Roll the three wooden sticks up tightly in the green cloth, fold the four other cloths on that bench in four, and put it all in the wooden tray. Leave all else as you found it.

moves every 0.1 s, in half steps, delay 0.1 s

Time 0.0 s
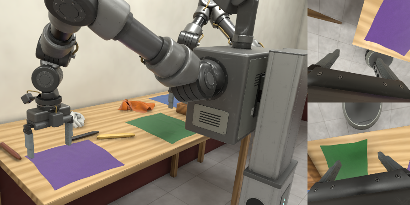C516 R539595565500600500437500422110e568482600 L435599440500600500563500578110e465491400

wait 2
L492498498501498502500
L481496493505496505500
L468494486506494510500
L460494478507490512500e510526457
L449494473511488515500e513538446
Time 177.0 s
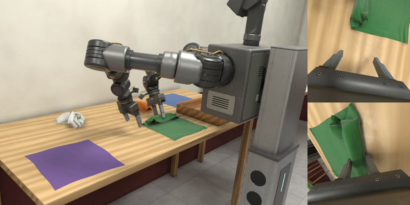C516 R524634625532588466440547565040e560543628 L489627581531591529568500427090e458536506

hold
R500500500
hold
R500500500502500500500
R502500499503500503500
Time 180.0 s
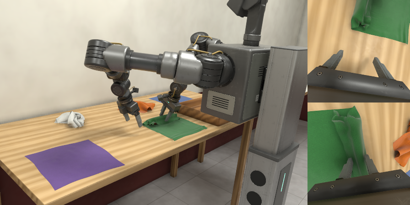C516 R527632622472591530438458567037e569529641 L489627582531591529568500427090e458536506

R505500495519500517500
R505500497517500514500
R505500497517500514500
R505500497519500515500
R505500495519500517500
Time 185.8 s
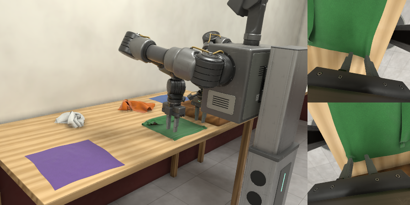C516 R577631612499600500432499573035e590527661 L536630571499600501568501427035e484530559

R511520488 L511522488
R506512491 L506514491
R503506497 L503508497
R500506500 L500506498
R500508500 L500506500
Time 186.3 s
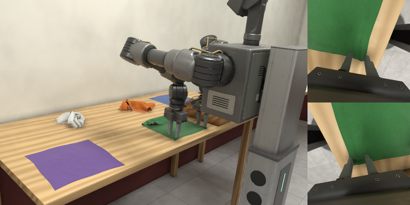C516 R579635610500600500432500573035e587533660 L538635568500600500568501427035e485536561

R500510500 L500510500
R500512500 L500512500
R500512500 L500512500
R500510500 L500510500
R500508500 L500508500
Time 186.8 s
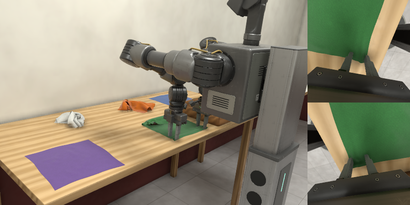C516 R578637610500600500432500573035e587535660 L538637568500600500568501427035e485538561

hold
R500506500 L500506500
hold
R500506500500500500494 L500506502500500500494
hold
hold
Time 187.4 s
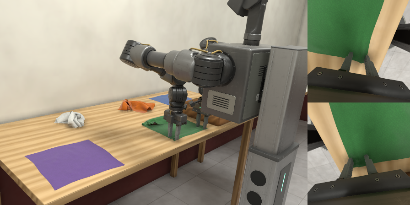C516 R579638610500600500432500573030e587536661 L538638568500600500568500426031e485539561

hold
R498506501500500500495 L498506501500498500495
R497506503 Le503498503
R497506505502500500495 L497506503500500500494
R497506505 L495506505
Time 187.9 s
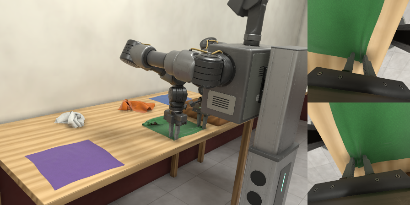C516 R578638610500600500432500573021e587536661 L538638568500600500568500427020e485539561

R497506505500500500494 L495506505500500500495
R494506507 L495506505
R494506507500500500495 L495506505500500500495
hold
R497506505502500500497 L495506503500500500497
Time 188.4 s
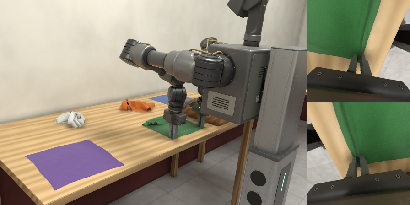C516 R578638610500600500432500573010e588535661 L537638569500600500568500427010e485538561

R494506507 L495506503
L495506505
R496506507 L495506505
R496506507 L493506504
hold
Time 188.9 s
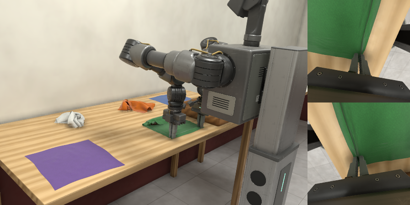C516 R577638611500600500432500573007e588535661 L537638570500600500568500427006e485538560

R497506505 L495506503
R497506505
hold
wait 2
R499504504 L496504501
R499502504 L496500501
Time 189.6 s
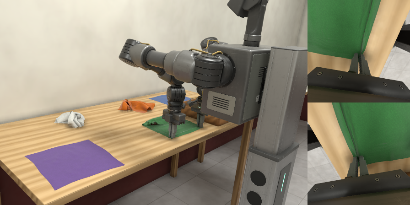C516 R577638611500600500432500573007e588535661 L536638570500600500568500427006e484538560

R500500502 L498500501
R500498502 L500498500500500500495
L500498500
hold
hold
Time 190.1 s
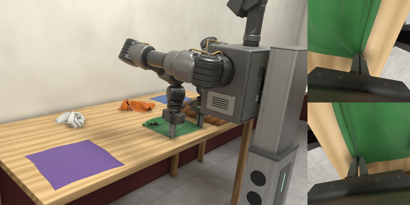C516 R576637612500600500432500573007e588535661 L536637571500600500568500427002e484538560

hold
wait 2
R500494500 L500494500
R498486501 L498486501
R495474503 L497472505
R494462507e506456499 L494460507
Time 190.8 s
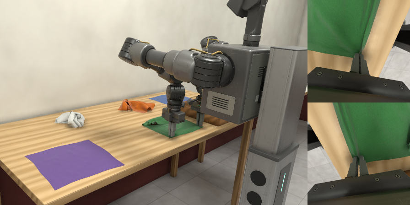C516 R576635612500600500432500573007e589533661 L535635571500600500568500427002e484536559

R491452510 L491448510
R486448513 L488442514
R484448515 L485442519
R481446518 L480444522
R478446521 L478444523
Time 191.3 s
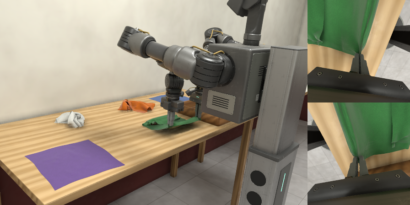C516 R573623615500600501432499573007e592521662 L533622575500600500568500427002e483525556

R478448523 L477446525
R475452527 L474448529
R473456528 L472454532e499456479
R470460532 L467458533
R469464536e521470499 L466462537
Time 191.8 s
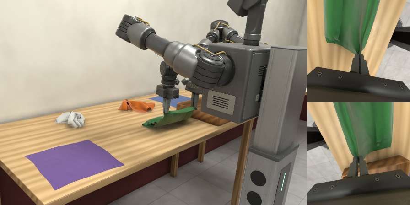C516 R567611621500600501432500573007e598511662 L526609582500600500568500427002e481513551

R466468537e515476497 L463466540
R464472539e513482499 L461470542
R463478540e508488500 L459476543
R461482542e504492499 L459482543
R463488540e499496498 L461486542
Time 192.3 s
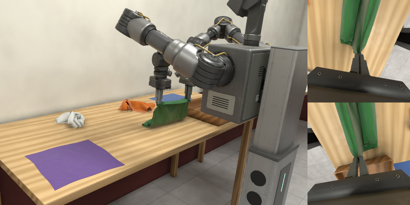C516 R558604631500600500432500573007e602505662 L516601592500600500568500427002e482508547

R466492537e495500497 L464490539
R472496530e494502499 L469496534
R478500523e494502499 L475500527
R486502517 L486500517
R489500510 L491500510
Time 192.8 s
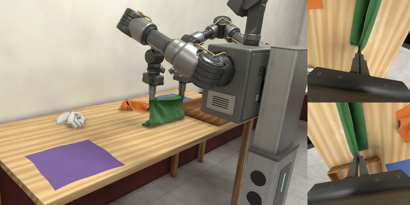C516 R550602640500600500432500573007e601505661 L508600601500600500568500427002e483507549

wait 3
L500500500
hold
hold
R497500503 L497500503
R494502507 L494502507
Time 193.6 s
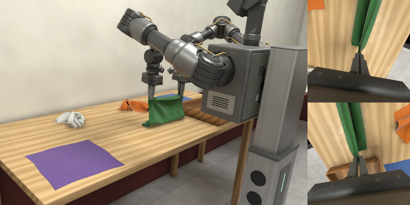C516 R549602640500600501432500573007e600505661 L507600602500600500568500427002e483507549

R488504514 L486504515
R483506520 L480506522
R477508527 L474508529
R474510529 L472512530
R473514528 L472514530
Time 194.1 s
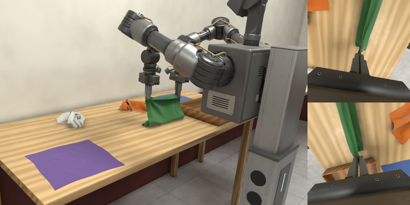C516 R545604646500600500432500573007e598507661 L502602607500600500568500427002e484510552

R473516528 L470518530
R473520526 L470520530
R475520527 L472524530
R477524525 L474526529
R477526525 L477528527
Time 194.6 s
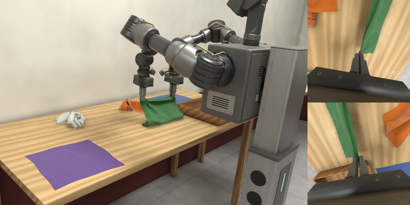C516 R539608652500600500432500573007e594511660 L496606614500600500568500427002e486514556

R480528524 L480530524
R480530522 L478532521
R481532518 L481534520
R484536517 L481536520
R486536517 L484540517
